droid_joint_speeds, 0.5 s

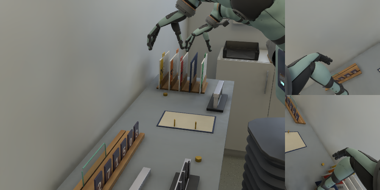R joints -46 79 73 127 118 -87 44, 328 -458 235, -1 0 -100, 100 0 -1, 81, tips 13 -10 103, 18 89 104, 3 90 105. L joints 132 39 -85 93 121 -99 114, 489 -40 341, -1 0 -100, -100 0 1, 81, tips 13 10 103, 18 -89 104, 3 -90 105. Torso joints 238. Base. Camera 536 1003 571, 2 -93 -35, -100 -3 1

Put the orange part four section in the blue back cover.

[0.01, 0.06, -0.05, -0.04, -0.03, 0.04, 0.00, 0.00, 0.000, 0.000, 0.000, 0.000, 0.000, 0.000, 0.000, 0.000, 0.000, -0.04, -0.03, 0.00, -0.07, -0.02, 0.01, -0.05, 0.00, 0.000, 0.000, 0.000, 0.000, 0.000, 0.000, 0.000, 0.000, 0.000, 0.000, 0.003, -0.001, 0.000]
